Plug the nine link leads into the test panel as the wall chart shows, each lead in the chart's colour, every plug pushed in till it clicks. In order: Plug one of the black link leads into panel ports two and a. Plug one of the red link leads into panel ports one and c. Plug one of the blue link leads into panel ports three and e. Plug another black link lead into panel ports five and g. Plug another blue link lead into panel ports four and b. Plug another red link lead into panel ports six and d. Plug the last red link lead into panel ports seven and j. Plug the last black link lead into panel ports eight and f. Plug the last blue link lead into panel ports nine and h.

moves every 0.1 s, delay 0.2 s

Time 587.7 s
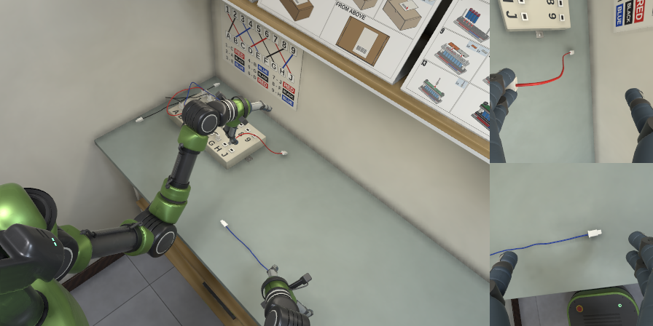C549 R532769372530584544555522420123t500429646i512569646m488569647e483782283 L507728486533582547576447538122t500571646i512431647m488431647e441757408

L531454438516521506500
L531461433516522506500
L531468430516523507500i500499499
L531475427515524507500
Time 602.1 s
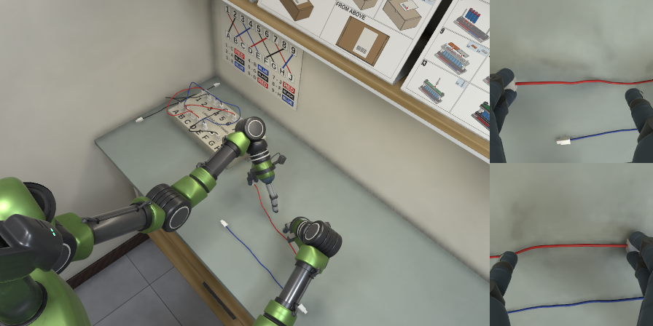C549 R541797419495599512542513410123t500429646i512570646m488570646e505762325 L517788465505600493549492413123t500571646i512431647m488431647e450742418

R498520496i500498501m500498501 Li500500501
R498521495
Li500499501
R499518495i500497502m500497502
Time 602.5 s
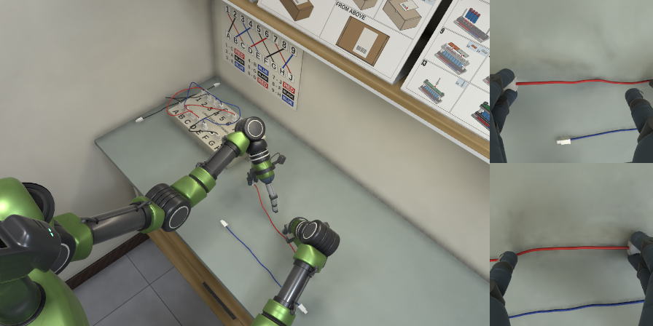C549 R541799419497599510542511410124t500429646i512571646m488571645e505762326 L517788465505600493549492413122t500571646i512431646m488431647e450742418

R499511496i500496502m500496502
R499505497
R500498498m500496502
R500493498 Li500500499
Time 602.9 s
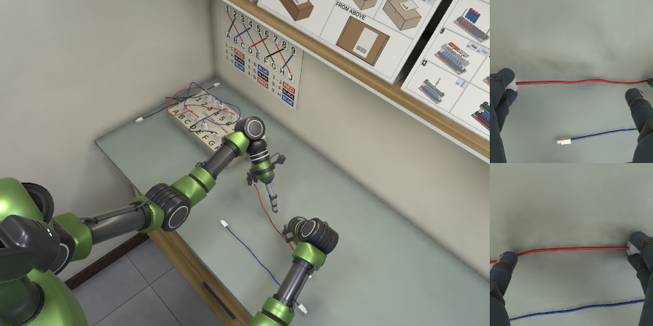C549 R541799419498600508543508410124t500429646i512570646m488570646e505761327 L517788465505600493549492413123t500571646i512431647m488431647e450742418

R500489499m500497502
R499487500i500497501
R499489500 Li500499499m500500499
Ri500499500
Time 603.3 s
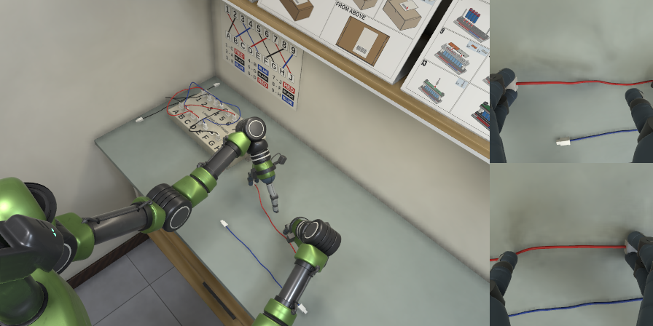C549 R542798419495599510542511410121t500429646i512568647m488568647e505762326 L518789465505600493549492413122t500571646i512431647m488431647e450742418

R500497499i500501500m500501500
Li500499500
Rm500502499
Ri500501499
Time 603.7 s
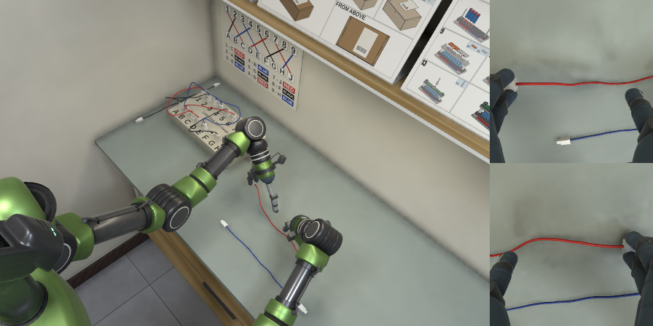C549 R541795419494599512542514410120t500429646i512567648m488567648e506762326 L517788465505600493549492413122t500571646i512431646m488431646e450742418

Lm500500501
R499498499i500501499m500501499
R499493499m500501499
R499487499m500501499 Li500500501
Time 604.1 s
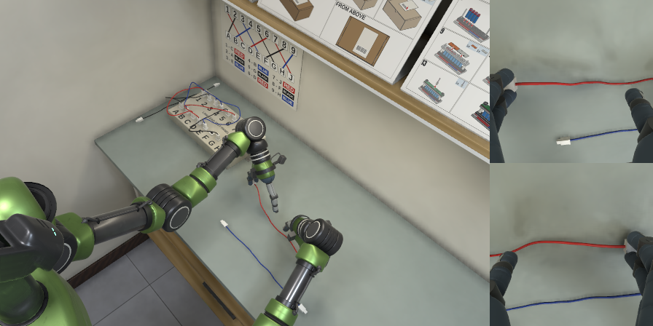C549 R542795419494599512542514410121t500429646i512568647m488568647e506762326 L517788465505600493549492413123t500571646i512430646m488431646e450742418

R499480501m500501499
R498477502
R498482502
Rm500501500
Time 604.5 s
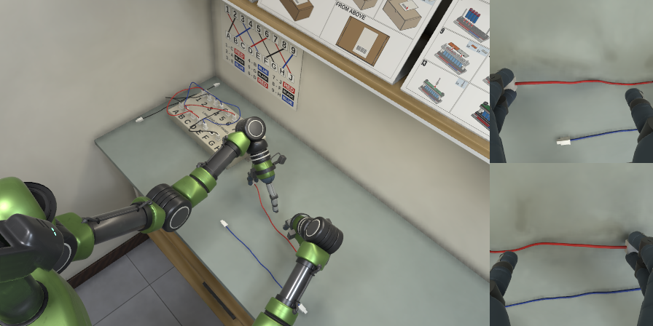C549 R541792419494599513542514410122t500429646i512569647m488569646e506761326 L517788465505600493549492413123t500571646i512430647m488430647e450742418

hold
R500498499
hold
Lm500501500
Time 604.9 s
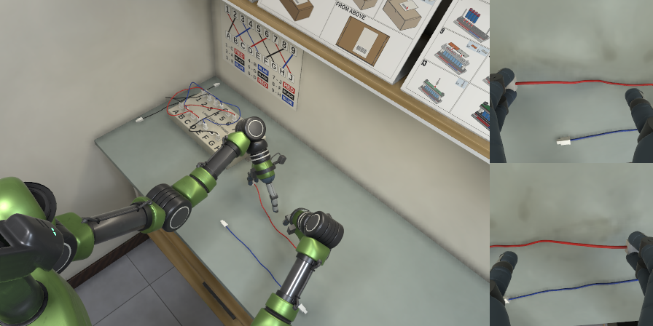C549 R541788420494599512542514410123t500429646i512569646m488569646e506760328 L517788465505600493549492413123t500571646i512430647m488430647e450742418

Li500500499
R500495499502502499500 L501496500502498499500
R501486500504504497500 L504490502505495497500i500500499
R503476500508508496500 L506484503508489494500
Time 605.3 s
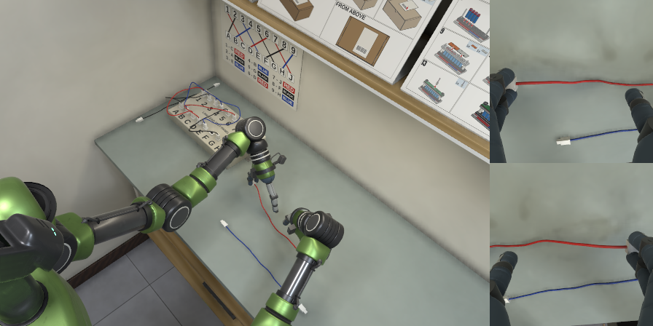C549 R541788420494599513542514410123t500429646i512569646m488569646e507760328 L517788465505600493549492413122t500571646i512431647m488431647e450742418

R505470501510512495500 L507478502510482490500
R507470501511516496500m500500501 L505476500510476488500
R509473501511519497500 L503476498507471487500i500499500
R509479501510521499500 L501479498502469488500
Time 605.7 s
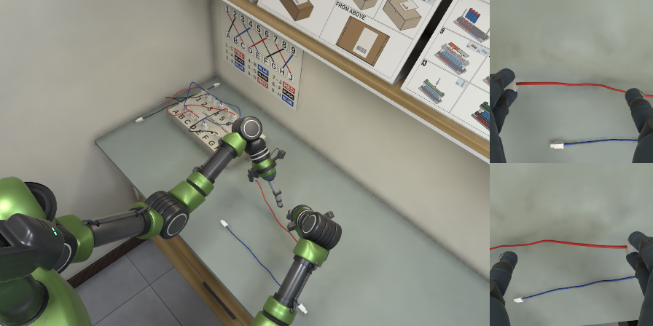C549 R543780421500598521534520408123t500429646i512569646m488569646e505762326 L520784467512599503560495420122t500571646i512431646m488431647e448747416

R510485501509522501500 L499483499498468488500
R510490500509521502500 L496486501494468488500m500499500
R509494499509520503500 L493489501492468487500
R509496499509519503500i500500501 L490491501490469486500
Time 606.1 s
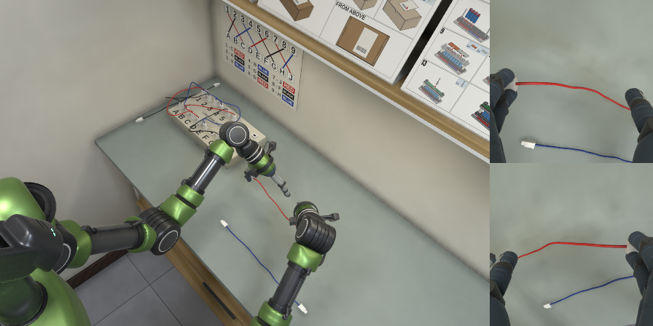C549 R546774422507595531512530405123t500429646i512569646m488569647e503765323 L520777467522597512583487445123t500571646i512431646m488431647e442757409

R508498498509518503500m500500499 L488492501489469486500
R507498498509517503500 L486493501488470485500
R507498497510517503500i500499500m500499499 L483493501487471484500m500501500
R506497496510515503500 L481493500487474484500
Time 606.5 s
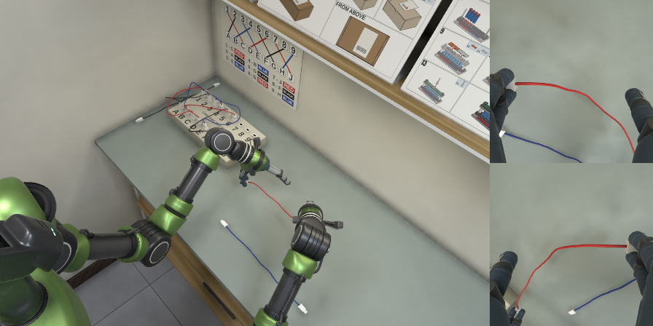C549 R549773422511592538491539408123t500429646i512570647m488569647e501768320 L518774467533594511593470480123t500571646i512431646m488430647e435763404

R505495496509512502500 L482492498489479486500
R503494497507509501500 L485493497492485489500
Rm500501500 L491495497496491493500
R500498499502502500500
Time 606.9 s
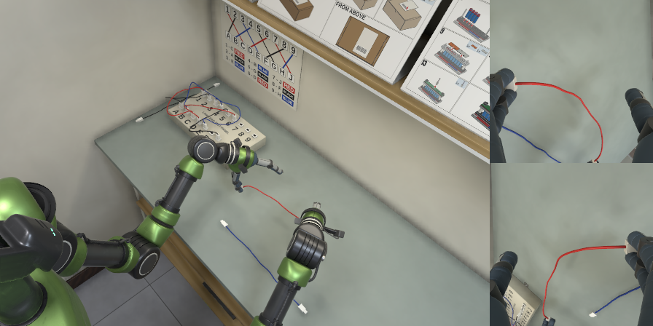C549 R551772421515588546475548416122t500429646i512568647m488568646e498770316 L512772468546588509588453511123t500571646i512431646m488431647e428770398

hold
hold
hold
R500498498t500507500i500501500m500499501 L499498499t500493500i500501500
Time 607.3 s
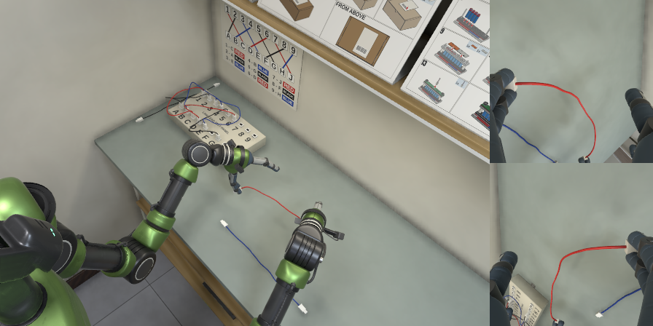C549 R551771421516587547473550418122t500429646i512569647m488569646e497771315 L511771467549586510585450517123t500571646i512431646m488431647e425772396

Rt500511500 Lt500489500
R500497498t500511500m500499500 L499497499t500489499
Rt500504502i500493502m500493502 L499497499t500500501i500504501m500504501
R500497499t500515503i500482503m500482503 Lt500491503i500513503m500513503
Rt500529503i500472504m500471504 L499497499t500477503i500524504m500524504
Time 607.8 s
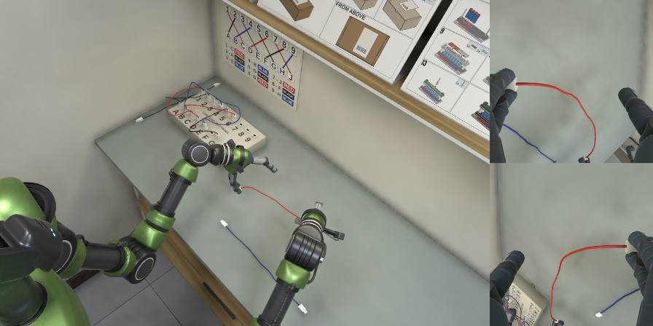C549 R551771421516587547473550418113t500439646i512569647m488569647e497771315 L511771467549587510585450517113t500561646i512431646m488431647e425772396

Rt500533500i500472502m500472502 Lt500464501i500530503m500530503
Rt500526497i500476499m500475498 Lt500471499
Rt500527488i500468490m500468490 Lt500476493i500523496m500523496
Rt500480497i500511495m500511495 Lt500522497i500488495m500488495
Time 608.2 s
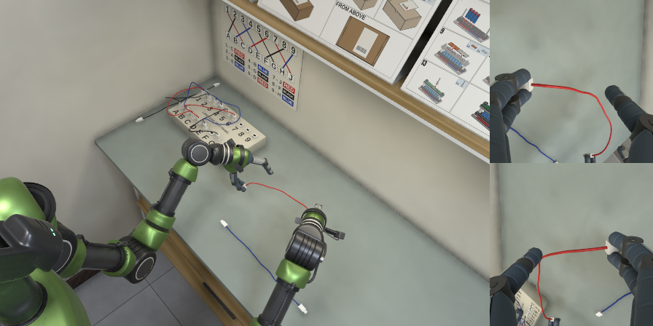C549 R551770421516587547473550418064t500463649i512545651m488545651e497771315 L510770467549587510585450517073t500541649i512452650m488451650e425772396

Rt500463499i500531496m500531497 Lt500533499i500474495m500474495
Rt500457501i500543497m500543498 Lt500533500i500467495m500467495
Rt500499500i500510499m500511499 Lt500499499i500493498m500494497
R499498499t500507500i500503499m500503499 Lt500494499i500500498m500500498
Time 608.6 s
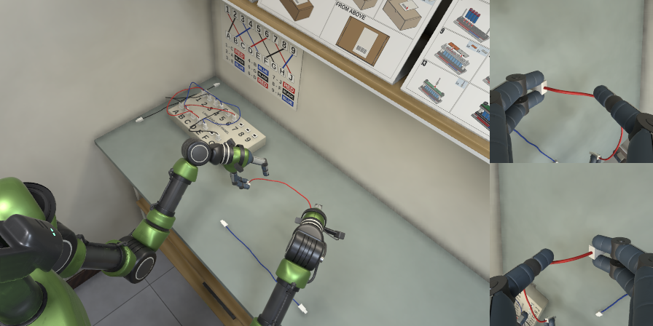C549 R551770421516587547473550418060t500462646i512539646m488539646e497771315 L510770467549587510585450517070t500542647i512455647m488455647e425772396

Rt500508500i500496500 L500498499i500507500m500507499
R499497499i500498500m500499500 Li500505500m500505500
Ri500496501m500497501 L500497499i500506501m500506501
R500498498i500494501m500495501 Li500506501m500507501
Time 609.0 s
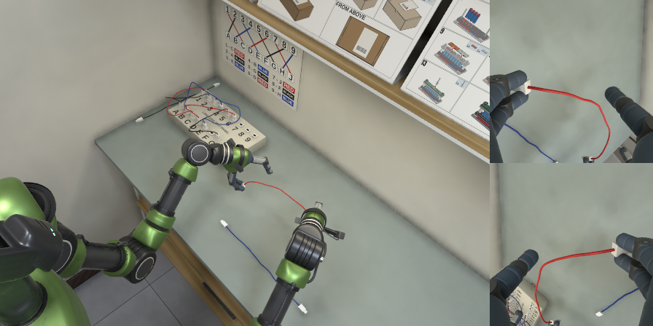C549 R551770421516587547473550418084t500454646i512556645m488556645e497771315 L510770467549587510585450517085t500547646i512445644m488445644e425772396

R500498498i500494501m500494501 L500497498i500506502m500506502
Ri500494501m500494501 Li500505502m500505502
Ri500494501m500495500 Li500504501m500504501
Ri500495501m500495500 Li500503501m500503501
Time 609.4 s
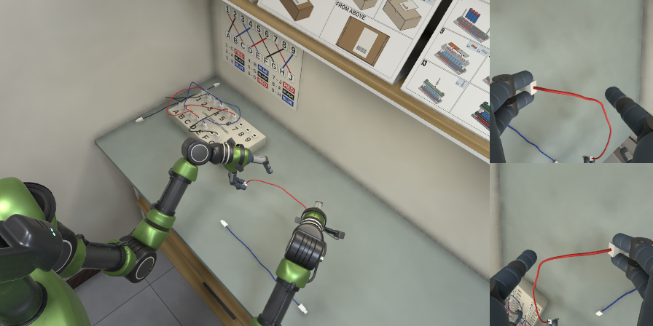C549 R551769421516587547473550418082t500452645i512551646m488551646e497771316 L510770467549587510585450517078t500547646i512452645m488452645e425772396

hold
Ri500497500
Ri500498500
Rt500505500i500499500m500499500 Lt500496500
